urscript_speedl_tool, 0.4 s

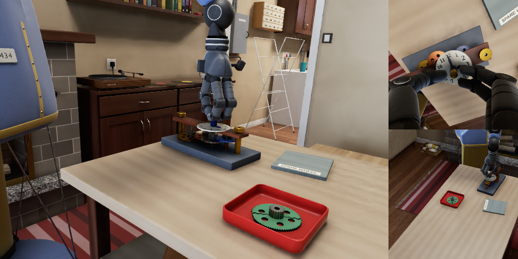R 59 171 776, 1 100 0, 34 0 -94, 22, tips 0 -24 159, 15 21 160, -15 21 160. Camera 278, 1 26 97, 100 -4 0

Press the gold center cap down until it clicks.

speedl(in_tool([0.003, 0.009, -0.046, 0.00, 0.00, 0.00]), a=5)
rq_move(218)
set_thumb([0.000, 0.000, 0.000])
set_index([0.000, 0.000, 0.000])
set_middle([0.000, 0.000, 0.000])
